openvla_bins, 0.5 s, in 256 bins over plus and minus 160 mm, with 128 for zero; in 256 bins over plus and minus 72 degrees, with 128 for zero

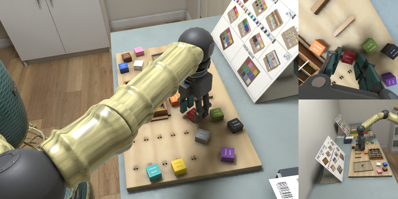R 134 31 842, 10 70 71, 65 50 -58, 46. Camera 691, -10 -70 -71

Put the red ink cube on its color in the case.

128 128 129 128 129 127 0
